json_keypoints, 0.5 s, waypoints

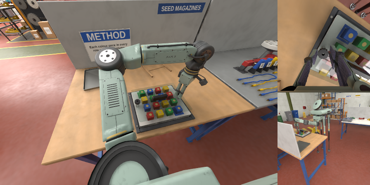R 549 -342 88, 0 0 -100, -50 86 0, 38. Base. Camera 234 -17 498, 66 -14 -74, -21 -98 0
{"arm": {"points": [549.6, -342.2, 208.0, 563.8, -367.2, 88.0, 534.6, -317.3, 88.1]}, "base": [0.0, 0.0, 0.000]}

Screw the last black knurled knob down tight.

{"arm": {"points": [550.2, -342.5, 208.2, 576.8, -353.6, 88.2, 523.4, -331.5, 88.2]}, "base": [0.1, 0.0, 0.000]}
